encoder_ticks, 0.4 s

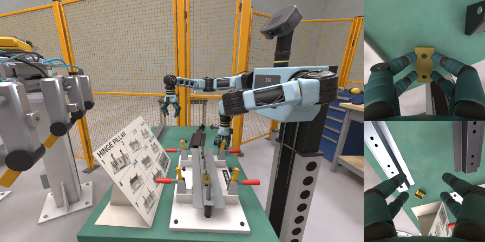R joints 76 48 -67 78 -102 100 56, 554 -318 209, 1 0 -100, -87 50 0, 56, tips 18 -36 131, 19 36 131, -19 37 131, -19 -36 131. L joints 79 -14 -111 92 -102 72 -19, 253 -139 38, 0 0 -100, -64 -77 0, 21, tips 19 18 129, 19 -19 130, -19 -19 130, -19 18 130. Torso joints 750. Base. Camera 601 752 487, -10 -95 -29, -99 11 -2
2916,2600,1288,2934,887,3187,2688,56,18,-36,131,19,36,131,-19,37,131,-19,-36,131,2947,1887,780,3096,882,2867,1829,21,19,18,129,19,-19,130,-19,-19,130,-19,18,130,750,0,0,2048

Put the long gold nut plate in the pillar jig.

2916,2600,1288,2934,887,3187,2688,56,18,-36,131,19,37,131,-19,37,132,-19,-36,132,3042,2042,898,3228,960,2958,2128,6,19,-11,113,19,25,100,-19,25,100,-19,-24,100,751,0,0,2048
